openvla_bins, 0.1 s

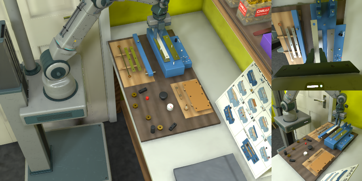R 113 -278 1858, 0 65 76, 96 -20 18, 17. Camera 1383, 0 -65 -76

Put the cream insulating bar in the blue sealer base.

137 132 135 127 129 128 1
